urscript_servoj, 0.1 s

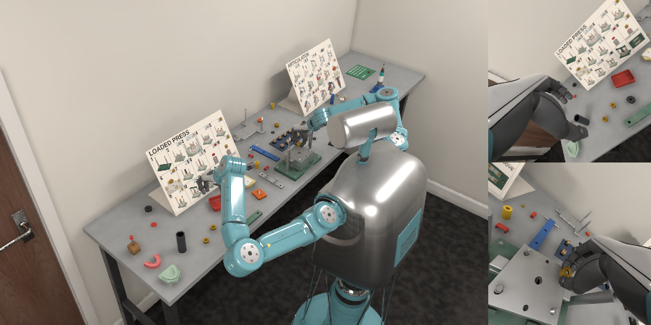R joints 110 63 -115 115 52 -60 75, 523 -310 88, -1 0 -100, 99 -16 -1, 15, tips 15 34 123, 24 64 125, 6 64 125. L joints 132 81 -93 124 86 -85 44, 430 350 297, 0 0 -100, -100 -1 0, 63, tips 15 -7 125, 21 -85 125, 4 -86 125. Torso joints 288. Base. Camera -389 1125 1388, 50 -57 -64, -75 -66 0
servoj([1.9158, 1.1066, -2.0019, 2.0128, 0.9131, -1.0545, 1.3015]) # right
rq_move(215) # right
set_thumb([0.015, 0.034, 0.123]) # right
set_index([0.024, 0.064, 0.125]) # right
set_middle([0.006, 0.064, 0.125]) # right
servoj([2.3043, 1.4176, -1.6200, 2.1663, 1.5033, -1.4898, 0.7623]) # left
rq_move(86) # left
set_thumb([0.015, -0.007, 0.125]) # left
set_index([0.021, -0.085, 0.125]) # left
set_middle([0.004, -0.086, 0.125]) # left
set_torso([0.288])
set_base([0.000, 0.000, 0.0000])

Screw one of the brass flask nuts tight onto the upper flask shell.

servoj([1.8733, 0.9602, -1.9527, 1.9851, 0.9062, -1.4002, 1.7837]) # right
rq_move(255) # right
set_thumb([0.017, 0.048, 0.118]) # right
set_index([0.022, 0.055, 0.122]) # right
set_middle([0.006, 0.056, 0.121]) # right
set_thumb([0.015, -0.008, 0.125]) # left
set_index([0.021, -0.086, 0.125]) # left
set_base([0.000, 0.000, -0.0001])
